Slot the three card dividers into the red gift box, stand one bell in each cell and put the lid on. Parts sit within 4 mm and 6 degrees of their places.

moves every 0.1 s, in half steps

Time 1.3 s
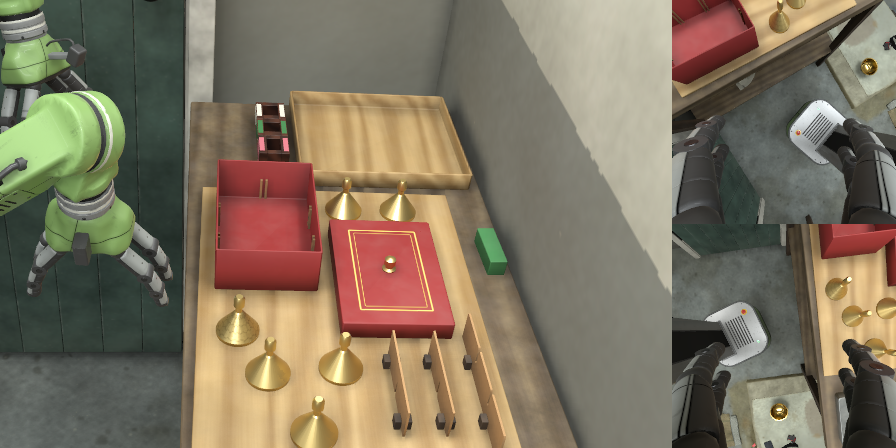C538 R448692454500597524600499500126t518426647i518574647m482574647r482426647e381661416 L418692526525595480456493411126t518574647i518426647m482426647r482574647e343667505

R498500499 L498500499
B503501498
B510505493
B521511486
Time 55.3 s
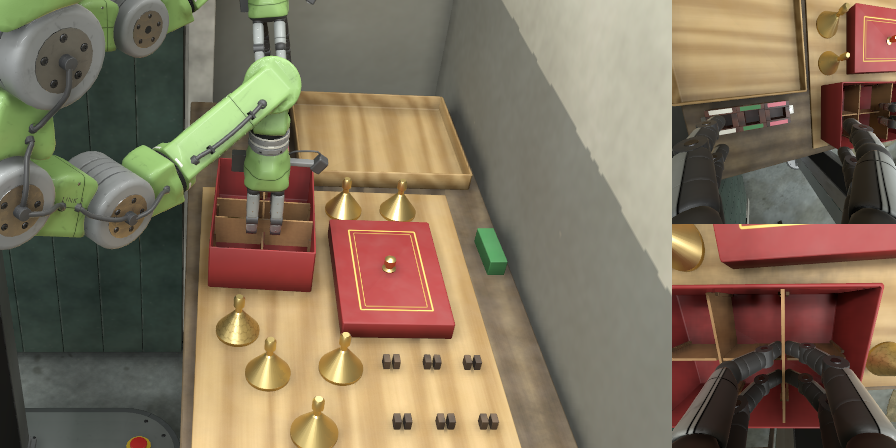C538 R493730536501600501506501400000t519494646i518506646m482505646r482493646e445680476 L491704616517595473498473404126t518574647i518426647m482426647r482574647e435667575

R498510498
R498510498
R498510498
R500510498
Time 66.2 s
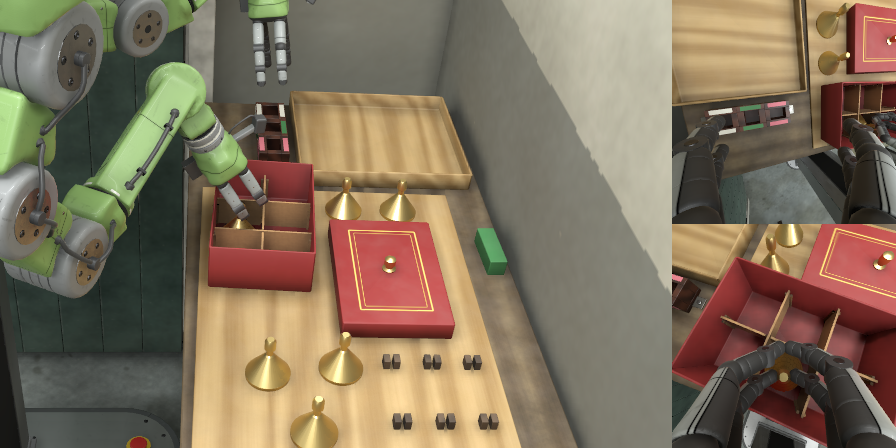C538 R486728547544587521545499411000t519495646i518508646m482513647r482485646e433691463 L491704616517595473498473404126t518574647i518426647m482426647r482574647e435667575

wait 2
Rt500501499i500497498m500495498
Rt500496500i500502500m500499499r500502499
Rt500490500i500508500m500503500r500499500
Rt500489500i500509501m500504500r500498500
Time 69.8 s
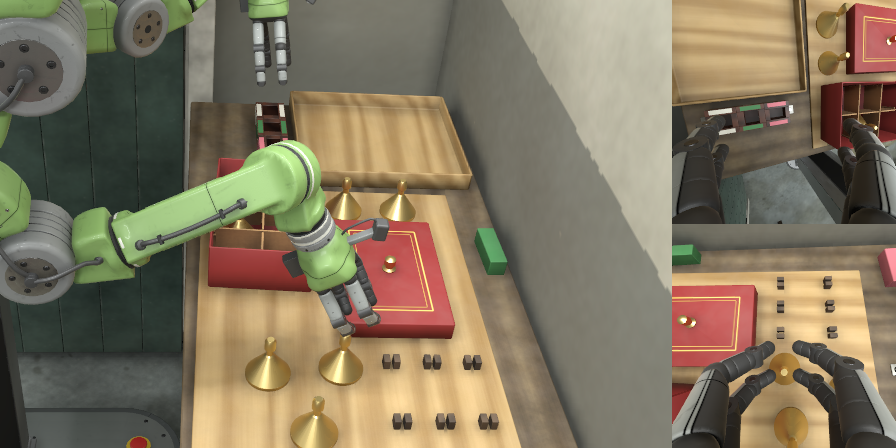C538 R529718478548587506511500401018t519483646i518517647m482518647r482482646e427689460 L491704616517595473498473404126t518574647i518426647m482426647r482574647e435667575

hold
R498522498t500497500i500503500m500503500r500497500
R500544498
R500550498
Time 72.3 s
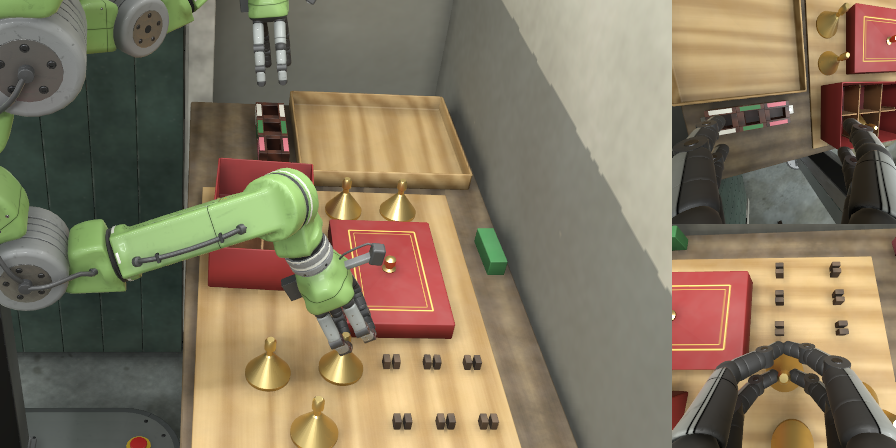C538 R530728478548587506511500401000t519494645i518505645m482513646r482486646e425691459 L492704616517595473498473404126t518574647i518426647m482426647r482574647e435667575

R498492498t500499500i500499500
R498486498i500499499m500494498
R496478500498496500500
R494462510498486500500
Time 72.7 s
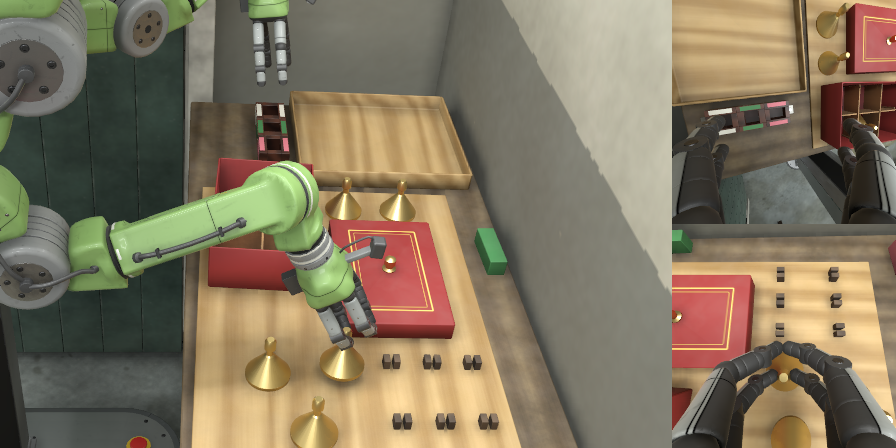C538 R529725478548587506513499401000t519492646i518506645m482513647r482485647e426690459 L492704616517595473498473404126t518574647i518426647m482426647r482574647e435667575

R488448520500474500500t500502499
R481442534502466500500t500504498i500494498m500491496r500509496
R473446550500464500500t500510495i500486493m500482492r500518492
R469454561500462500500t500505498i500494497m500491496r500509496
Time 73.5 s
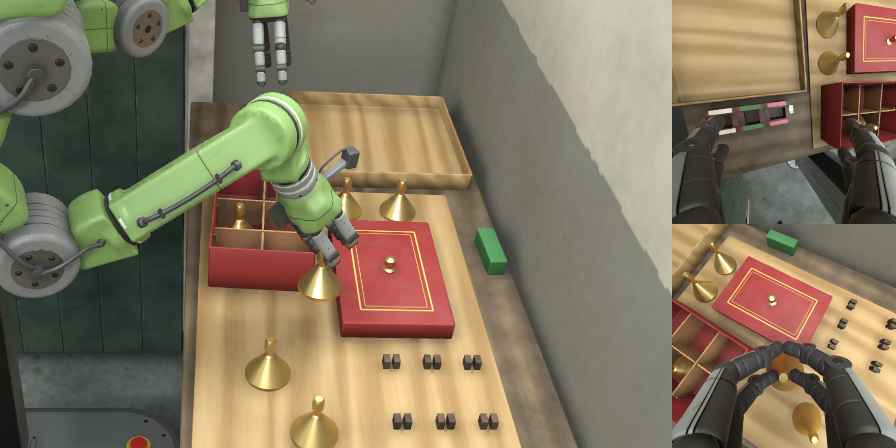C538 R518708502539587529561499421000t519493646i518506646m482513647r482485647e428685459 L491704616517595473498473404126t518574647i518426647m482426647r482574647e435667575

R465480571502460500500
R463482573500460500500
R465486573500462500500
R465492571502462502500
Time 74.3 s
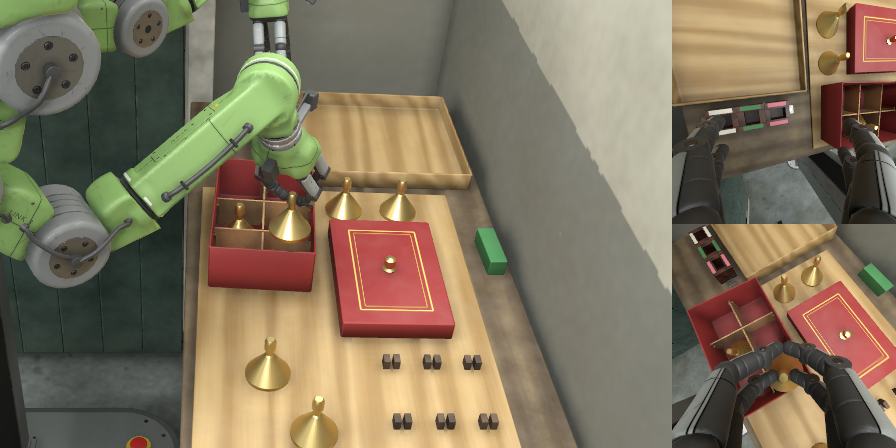C538 R505705529521587544591500458000t519493646i518506646m482513647r482485647e435684462 L492704616517595473498473404126t518574647i518426647m482426647r482574647e435667575

R494512506
hold
hold
hold
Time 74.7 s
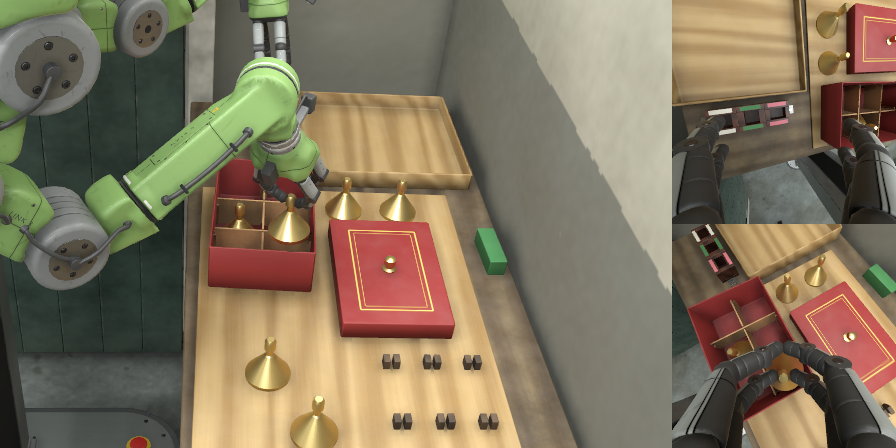C538 R505707530520587544591500459000t519493646i518506646m482513647r482485647e434684462 L492704616517595473498473404126t518574647i518426647m482426647r482574647e435667575

hold
hold
hold
hold
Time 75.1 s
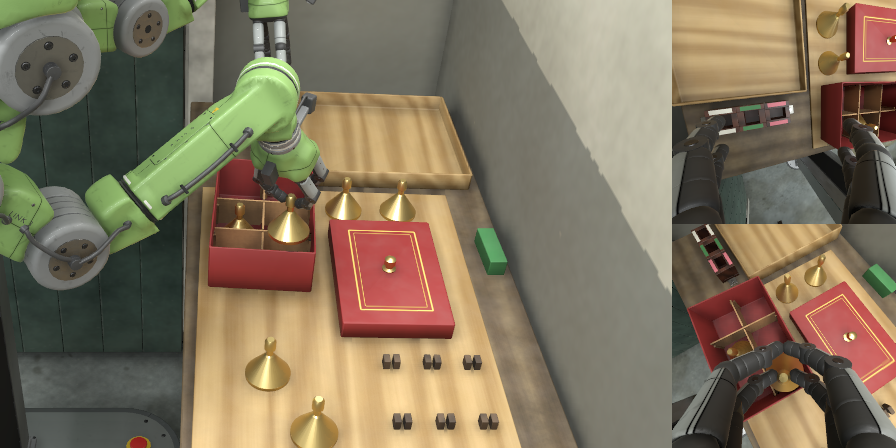C538 R505707530520587544591500459000t519493646i518506646m482513647r482485647e434684462 L492704616517595473498473404126t518574647i518426647m482426647r482574647e435667575

hold
hold
R498510498
R500524500
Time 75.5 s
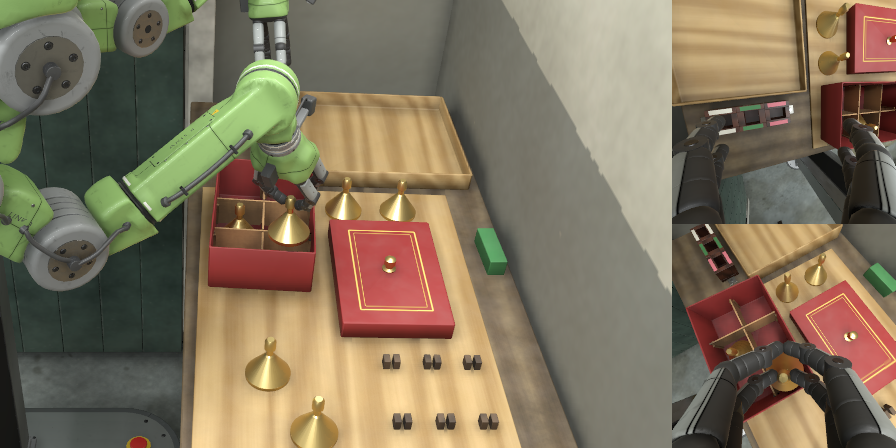C538 R505708530520587544591500459000t519493646i518506646m482513647r482485647e434685462 L491704616517595473498473404126t518574647i518426647m482426647r482574647e435667575

R500540500
R498552500
R498558500500500500500
R498558498
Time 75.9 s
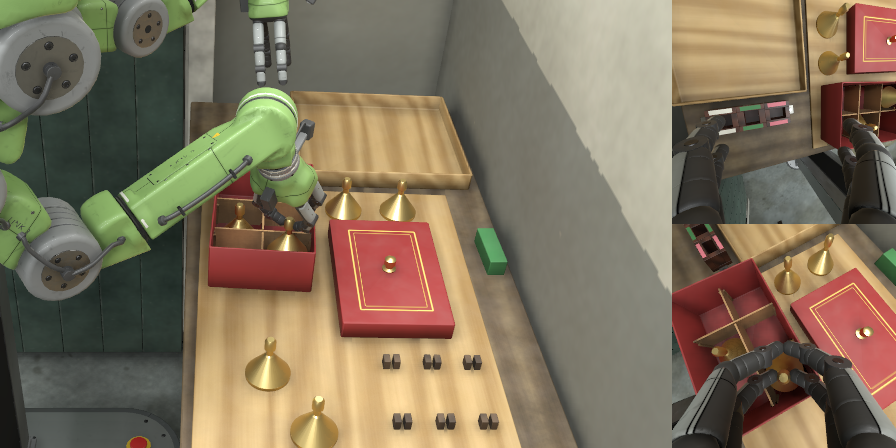C538 R505720530520587544591500459000t519493646i518506646m482513647r482485647e432688461 L492704616517595473498473404126t518574647i518426647m482426647r482574647e435667575

R498550498
R498538498
R498524498
R498514498
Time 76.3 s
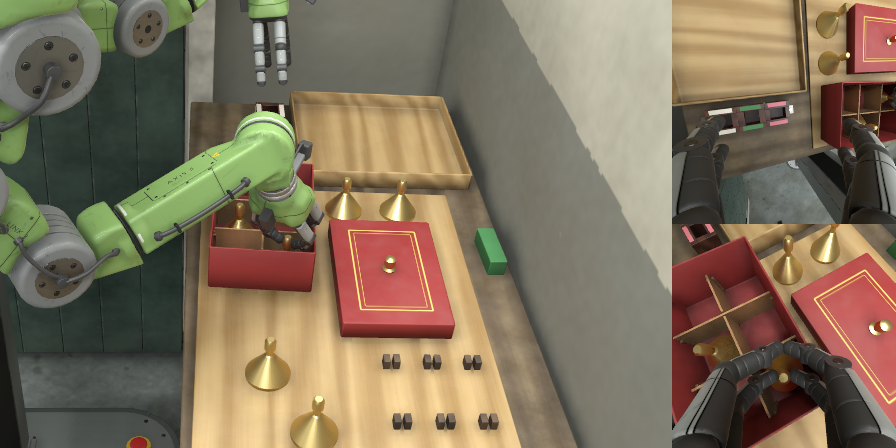C538 R505727530520587544591500459000t519493646i518506646m482513647r482485647e431690460 L492704616517595473498473404126t518574647i518426647m482426647r482574647e435667575

hold
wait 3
R498500498
R498500496
hold
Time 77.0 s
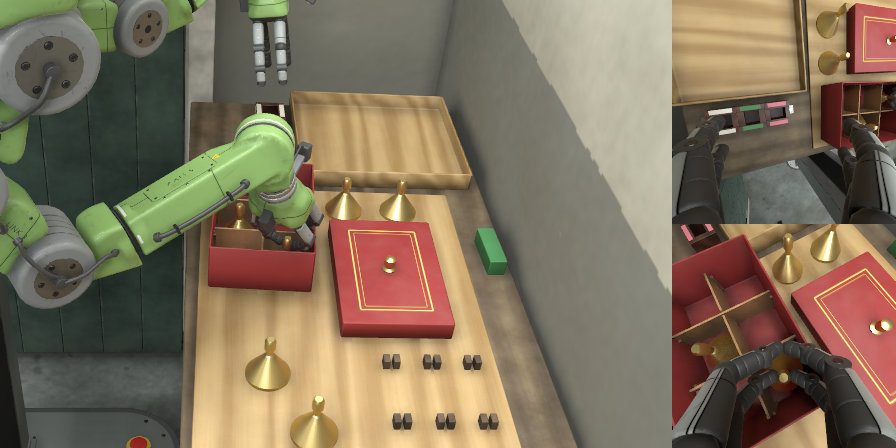C538 R505728530520587544591500459000t519493646i518506646m482513647r482485647e430690459 L491704616517595473498473404126t518574647i518426647m482426647r482574647e435667575

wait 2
Rt500501499i500498499m500495498r500505498
Rt500496500i500504500m500499499r500502499
Rt500491501i500509501m500503500r500498500
Rt500491501i500511501m500504500r500497500
R498500498t500493501m500504500
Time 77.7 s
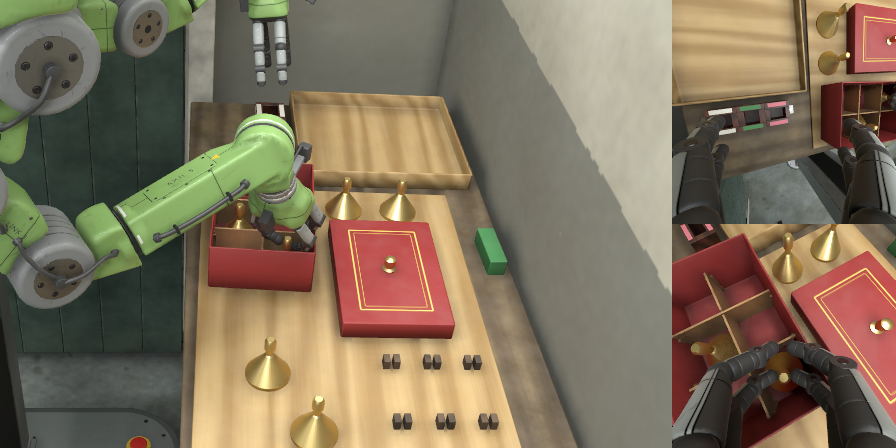C538 R505728530520587544591500459011t519486646i518513646m482515646r482484647e430690459 L491704616517595473498473404126t518574647i518426647m482426647r482574647e435667575

hold
R498494500m500501500
R498482500
R498466498500506500500
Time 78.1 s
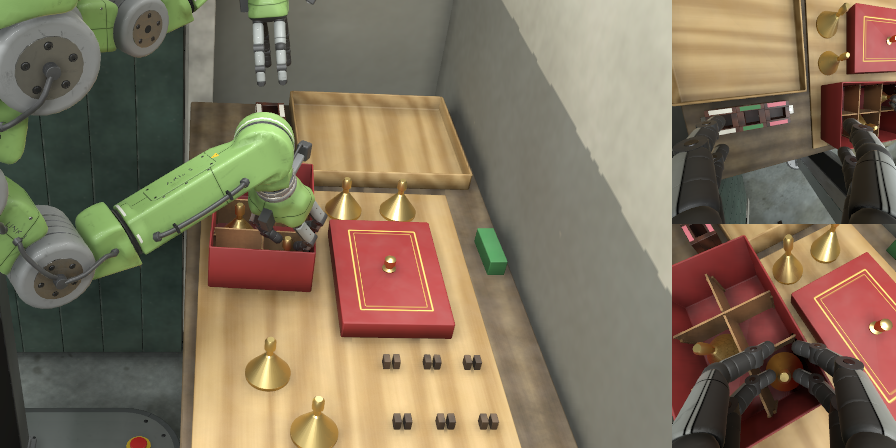C538 R505726530520587544591500459018t519482647i518517646m482518646r482482646e431690459 L491704616517595473498473404126t518574647i518426647m482426647r482574647e435667575

R496450494500516500500e500482500
R496438482500526500500
R495434466500532500500
R495444448500536500500
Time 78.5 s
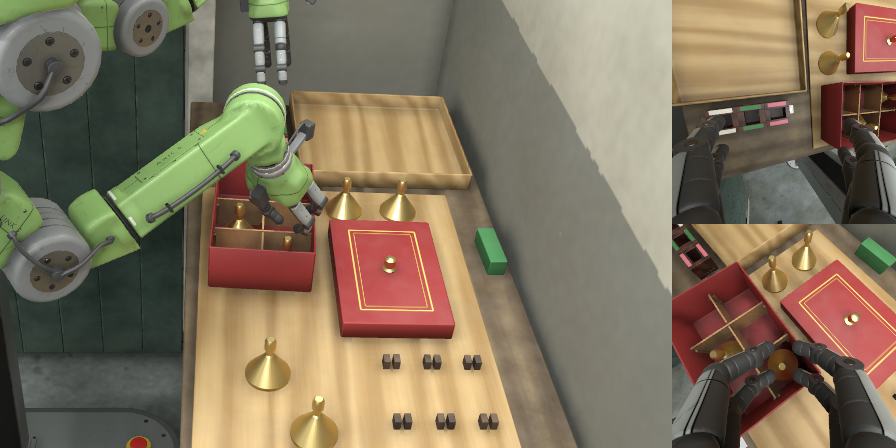C538 R505715526527587540583500444019t519482647i518517646m482518646r482482646e429686458 L491705616517595473498473404126t518574647i518426647m482426647r482574647e435667575

R495456432500536500500
R495474422500536500500
R495488418498538500500e460502479
R495500416498538500500e462510485
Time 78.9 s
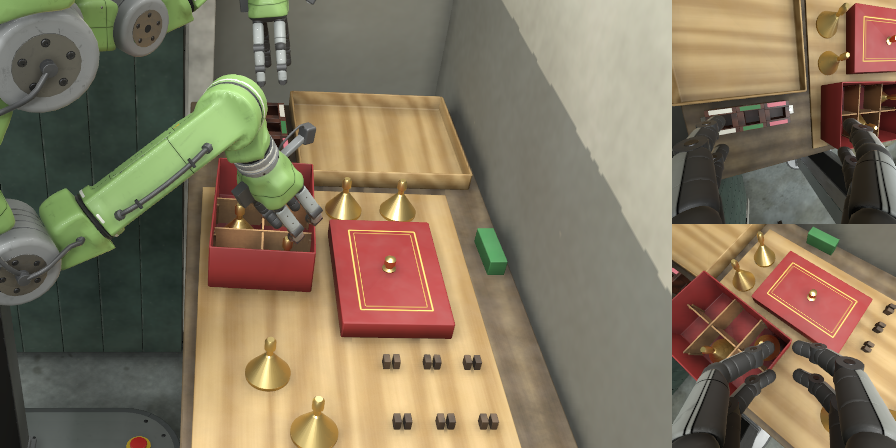C538 R504708511537587532565500424019t519482647i518517646m482518646r482482646e421685454 L491704616517595473498473404126t518574647i518426647m482426647r482574647e435667575

R495508416498538500500
R495512418500538500500
R495518418500538500500
R497522418498536500500
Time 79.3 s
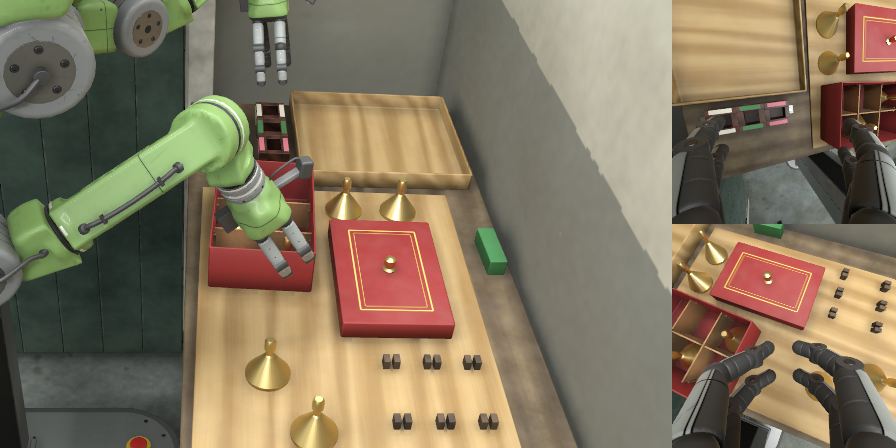C538 R504711493544587521542500409019t519482647i518517646m482518646r482482646e411686451 L491704616517595473498473404126t518574647i518426647m482426647r482574647e435667575

R497524420498536500500
R497526426498536500500
R495526434498532500500
R497522448500524500500
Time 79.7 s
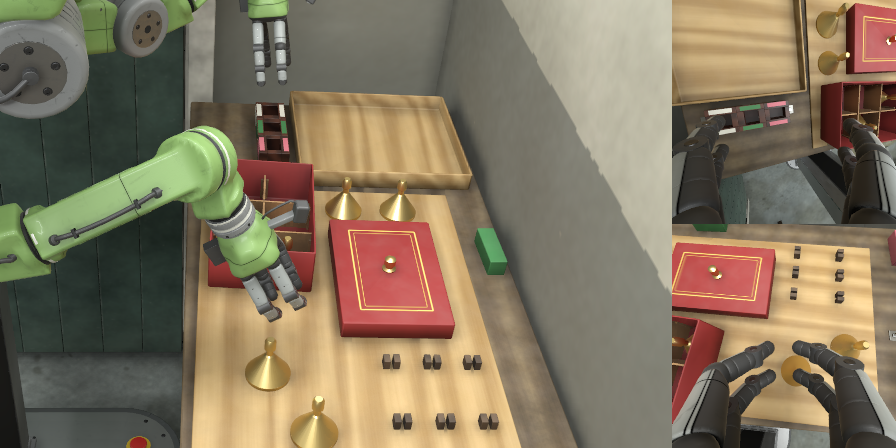C538 R503716478548587509519500402019t519482647i518517646m482518646r482482646e403686453 L491704616517595473498473404126t518574647i518426647m482426647r482574647e435667575

R499516466500518500500
R498508482
R498504492498504500500
hold
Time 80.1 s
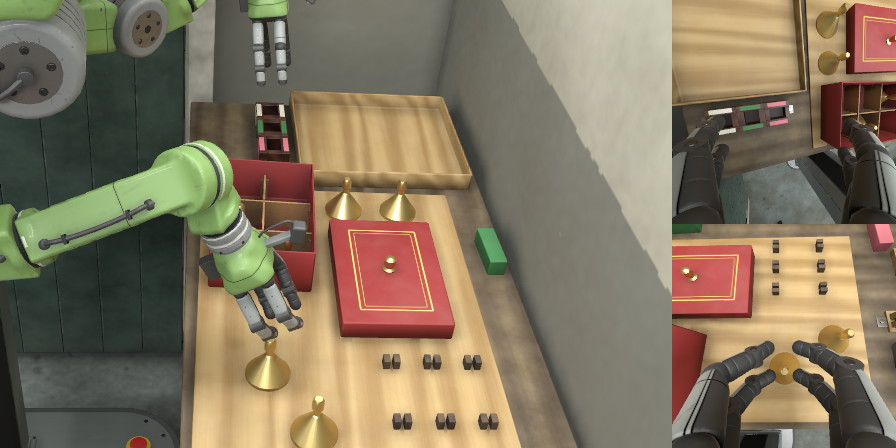C538 R503718473548587505511500401019t519482647i518517646m482518646r482482646e401686454 L491704616517595473498473404126t518574647i518426647m482426647r482574647e435667575

hold
hold
hold
R500522500t500497500i500503500m500503500r500497500 L500500500
R500544500e494522500 Le500500502
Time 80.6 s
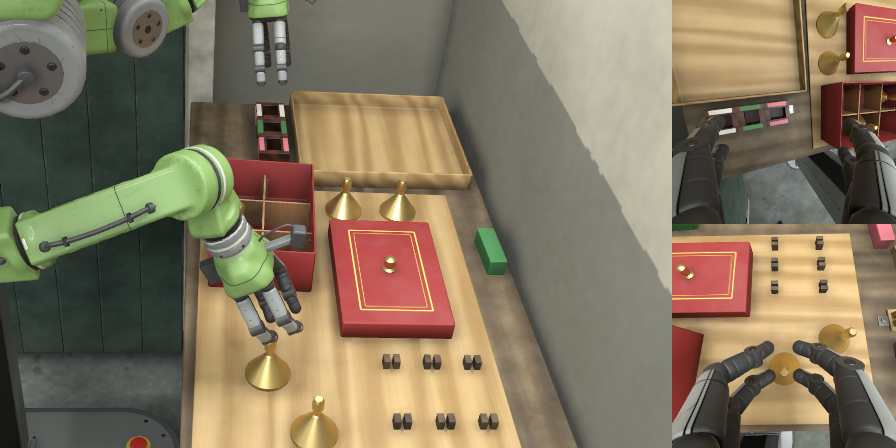C538 R503721473548588504510499401021t519481647i518518646m482519646r482481646e401686454 L491704616517595473498473404126t518574647i518426647m482426647r482574647e435667575

R500550500e494528500 Le500498500
R500542500r500499500e494520500
R500524500e496510500
hold
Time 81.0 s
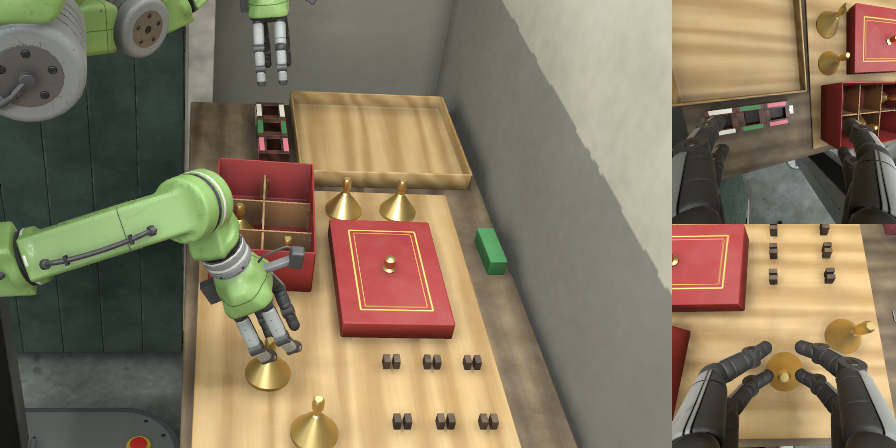C538 R504729473548587505510500401024t519479647i518520646m482521646r482479647e400690453 L492705616517595473498473404126t518574647i518426647m482426647r482574647e435667575

hold
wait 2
Rt500503500i500498500m500498500r500503500
Rt500505500i500496500m500495500r500505500
Rt500505500i500496500
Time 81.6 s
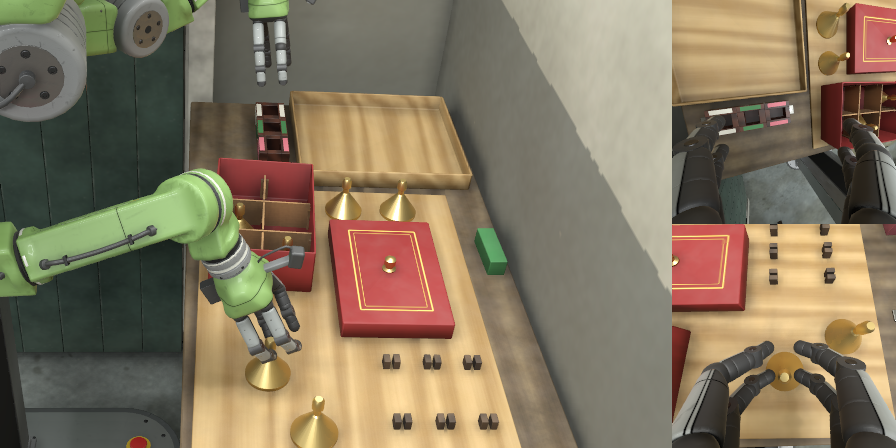C538 R504729473548588505510500401019t519483647i518518646m482518646r482482647e400690453 L492705616517595473498473404126t518574647i518426647m482426647r482574647e435667575

Rt500505500i500496500m500495500r500505500
Rt500505500i500496500m500495500r500505500
Rt500505500i500496500m500495500r500505500
Rt500505500i500496500m500500499r500501500
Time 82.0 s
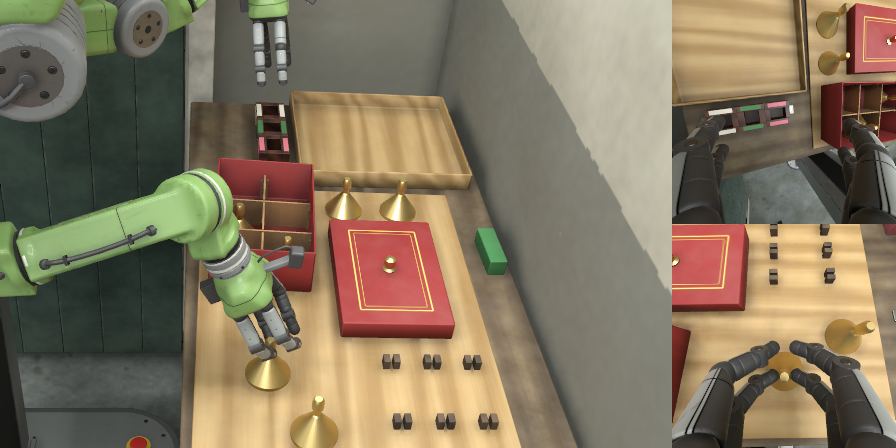C538 R504729473548587505510500401010t519488647i518514646m482515647r482485647e400690453 L492705616517595473498473404126t518574647i518426647m482426647r482574647e435667575

Rt500505500i500496500m500500499r500500499
Rt500505500i500496500r500500499
Rt500505500i500495500
Ri500495500m500500501
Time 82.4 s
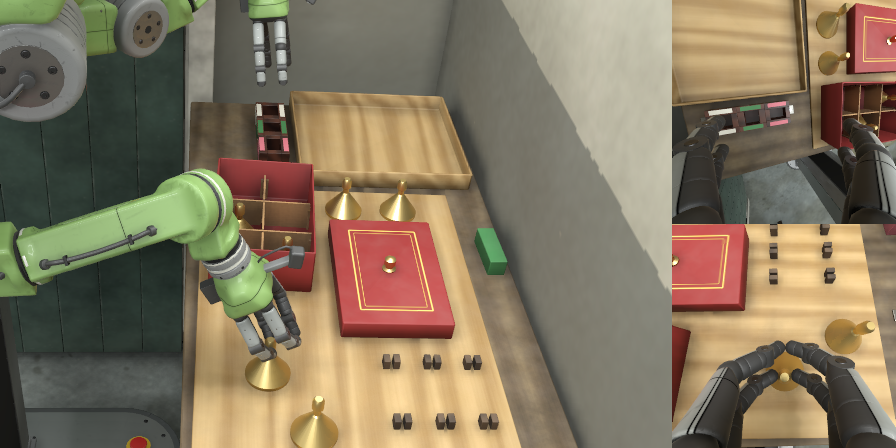C538 R504729473548588505510500401000t519495647i518509647m482516646r482485647e400690453 L492705616517595473498473404126t518574647i518426647m482426647r482574647e435667575

Ri500495500m500501500
Ri500498499m500499499r500502499
Rt500504498i500495497m500494498r500505498
hold
R498496498t500505498i500495498r500505499
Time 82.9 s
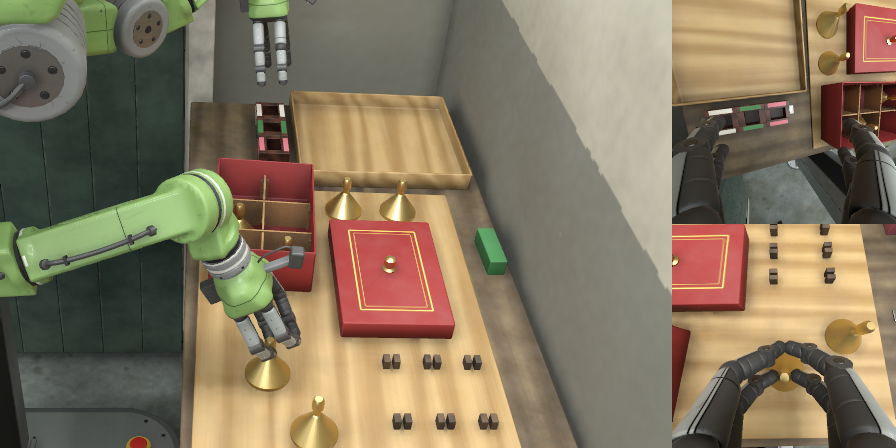C538 R504729473548588505510500401000t519495647i518508646m482515646r482486646e400690453 L492705616517595473498473404126t518574647i518426647m482426647r482574647e435667575

R498492498
R500486500
R498478504500502500500
R492462522500510500500
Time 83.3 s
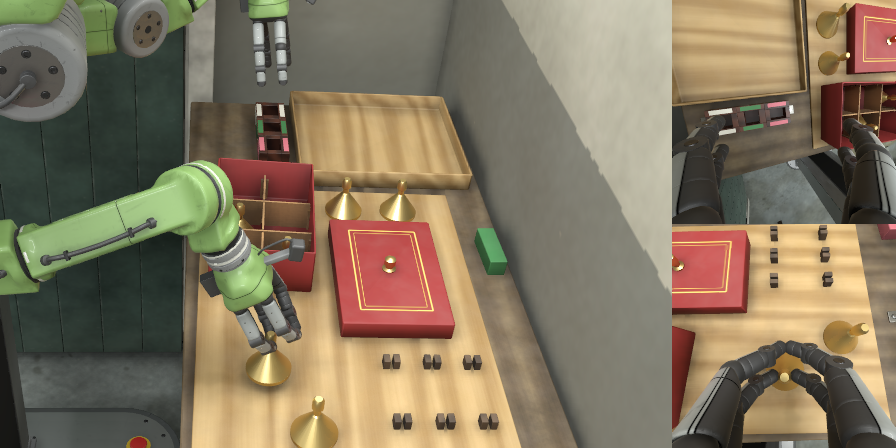C538 R503725473548588504509500400000t519496647i518508647m482515646r482486647e401690453 L492705616517595473498473404126t518574647i518426647m482426647r482574647e435667575

R485446544502518500500t500503498i500495498
R479440566500522500500r500505498
R475442582500526500500
R470448594500528500500
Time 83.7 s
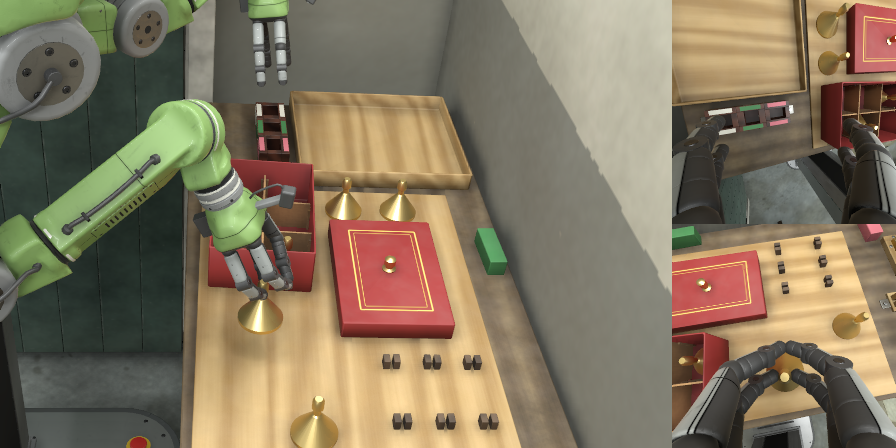C538 R499713488549587496492500400000t519496646i518508646m482515646r482486646e411689445 L491704616517595473498473404126t518574647i518426647m482426647r482574647e435667575

R468454599500528500500
R468460601500526500500i500496498
R468464601502526500500t500503498
R466472601502526500500
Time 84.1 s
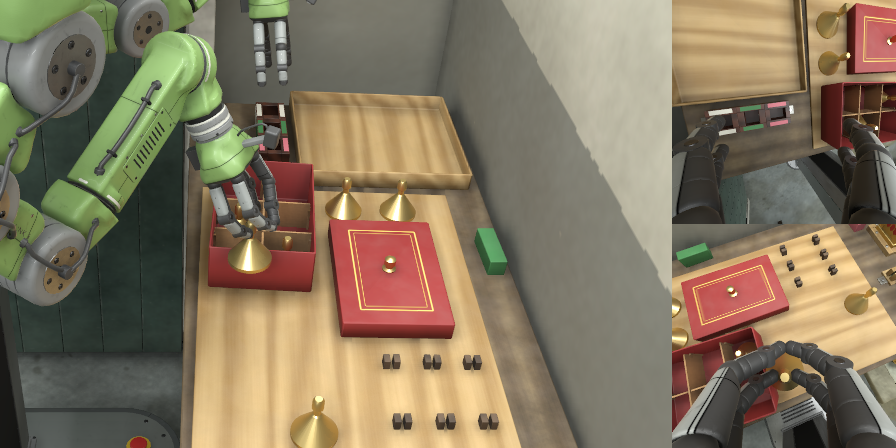C538 R492705509547587486472500404000t519496646i518508646m482515646r482486646e429685454 L492705616517595473498473404126t518574647i518426647m482426647r482574647e435667575

R466482597502526502500
R473496580502520502500t500502499e525460562
R481508556502514500500e513472542 Le500500500
R490516526502508500500e506494520
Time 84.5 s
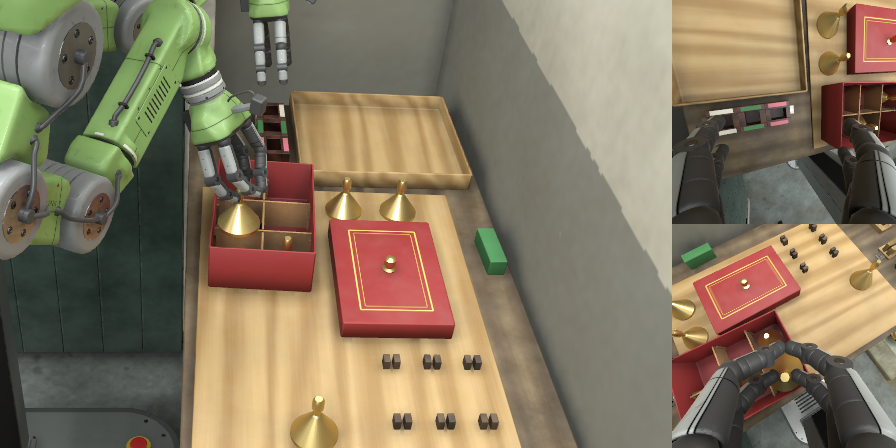C538 R487705525545587480459500409000t519495646i518508646m482515646r482486646e435677468 L492705616517595473498473404126t518574647i518426647m482426647r482574647e435667575

R496518506e502508504
R498510496e500506498 L498498496
Re500502498
hold
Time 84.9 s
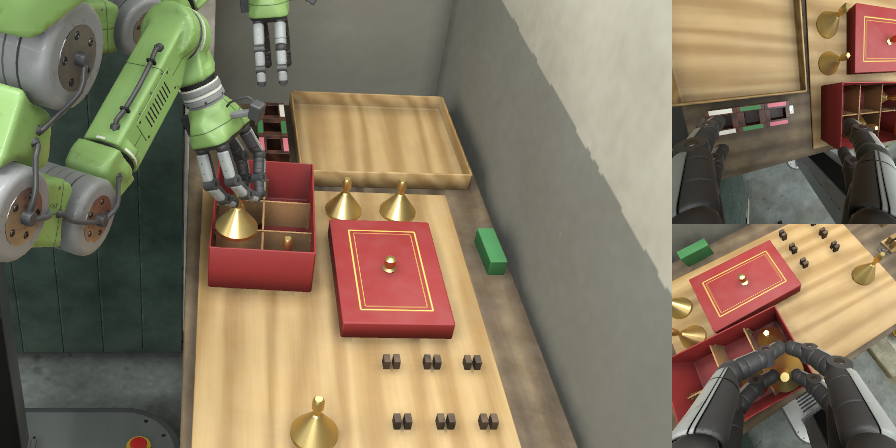C538 R487707525544587480459501409000t519495646i518508646m482515646r482486646e435678468 L492705616517595473498473404126t518574647i518426647m482426647r482574647e435667575

hold
hold
hold
hold
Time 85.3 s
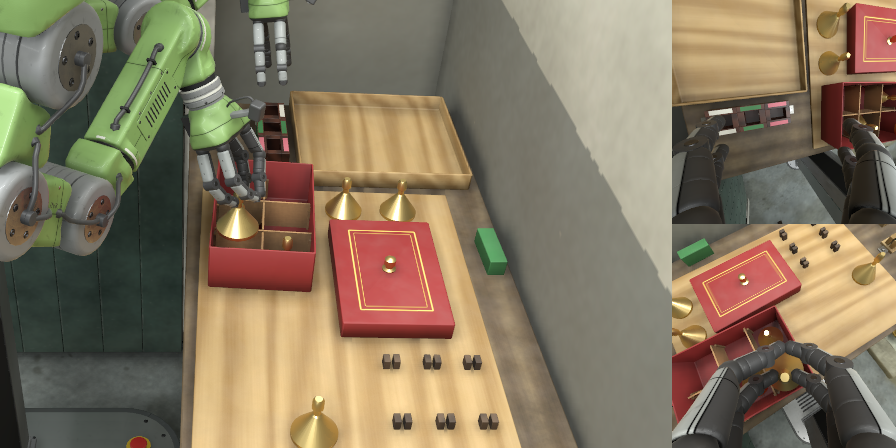C538 R487707525544587480459501409000t519495646i518508646m482515646r482486646e435678468 L492705616517595473498473404126t518574647i518426647m482426647r482574647e435667575

Ri500497499
hold
hold
hold
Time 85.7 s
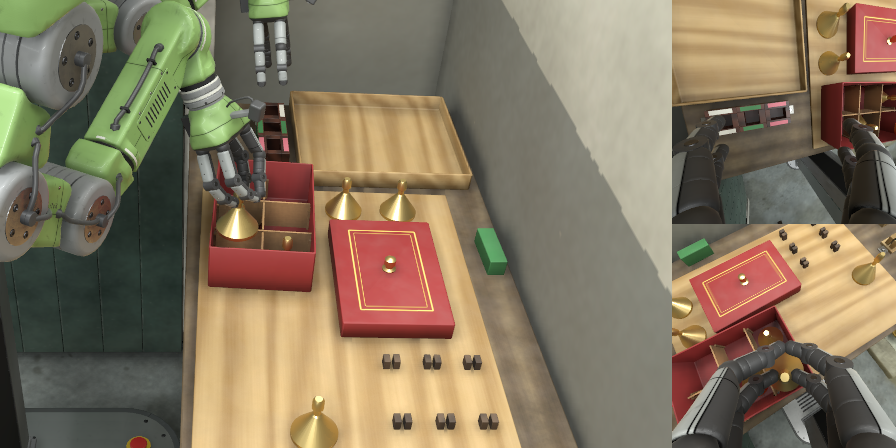C538 R487707525544587480459501409000t519495646i518508646m482515646r482486646e435678468 L492705616517595473498473404126t518574647i518426647m482426647r482574647e435667575

hold
R500510500
R502524500498500500500
R500540500
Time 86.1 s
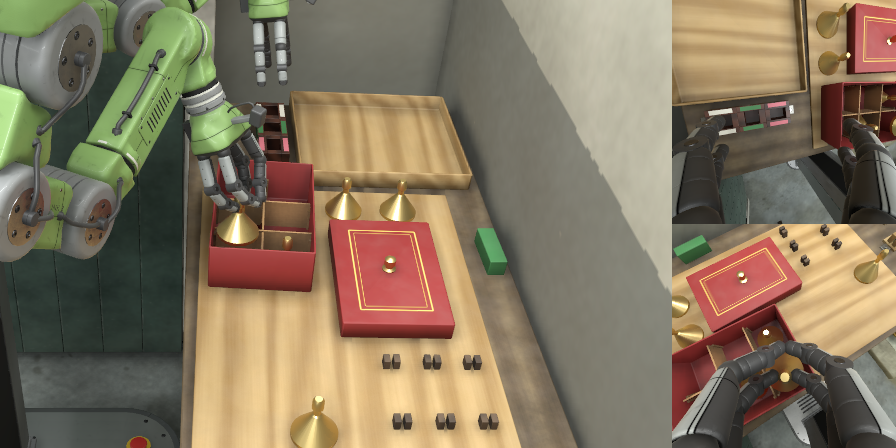C538 R487711525544587480459500409000t519495646i518508646m482515646r482486646e435680469 L492705616517595473498473404126t518574647i518426647m482426647r482574647e435667575

R500552498
R498558498
R498558498
R498550498
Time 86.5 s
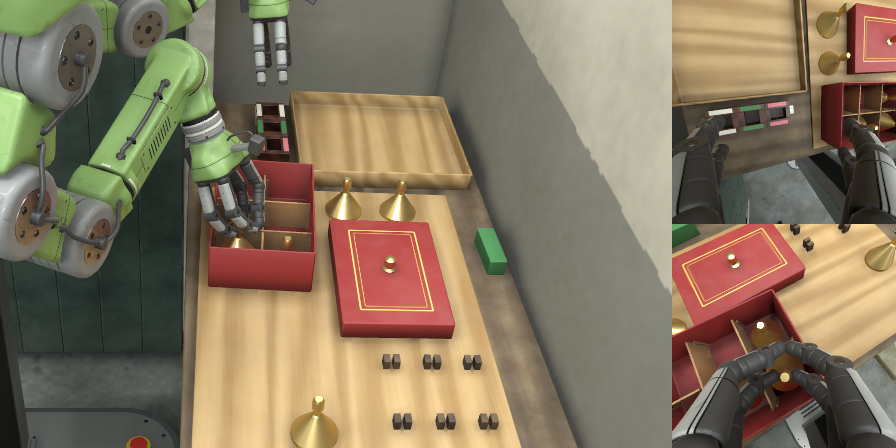C538 R487723525544587479459499409000t519495646i518508646m482515646r482486646e435686468 L492705616517595473498473404126t518574647i518426647m482426647r482574647e435667575

R498538498
R498524498
R498514498
hold
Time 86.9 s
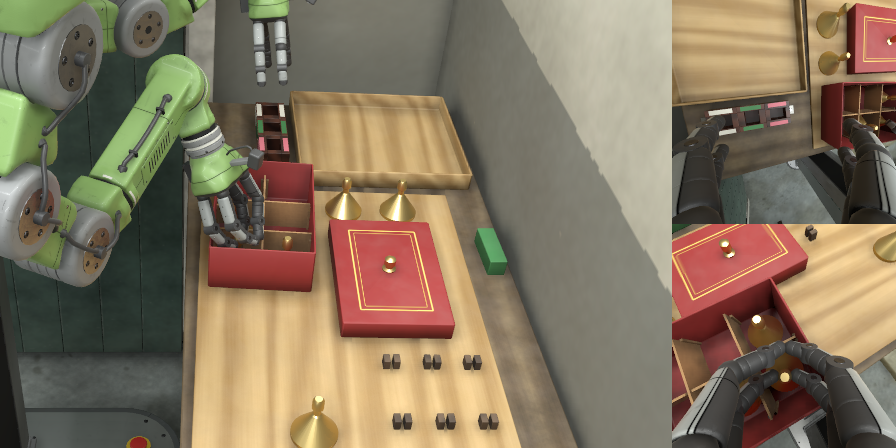C538 R487728525544587480459500409000t519495646i518508646m482515646r482486646e434689467 L492705616517595473498473404126t518574647i518426647m482426647r482574647e435667575

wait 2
R498500498t500502499
Rt500498499i500500499m500497499r500502499
Rt500491500i500507500m500500499r500499500
Rt500487500i500511500m500502500r500497500
Rt500489501i500510501m500503500r500497500
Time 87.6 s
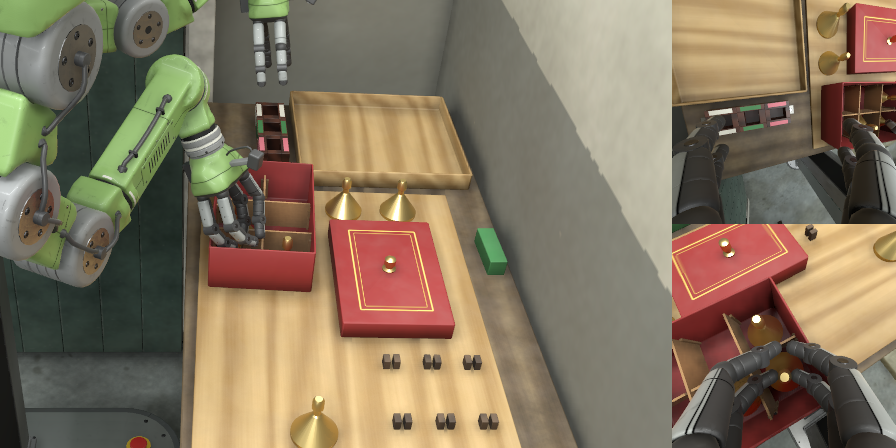C538 R487728525544587480459500409009t519488646i518513646m482516646r482485646e434689467 L492705616517595473498473404126t518574647i518426647m482426647r482574647e435667575

Ri500506501r500497501
R498498498r500498500
R498488498r500499500
R498476494
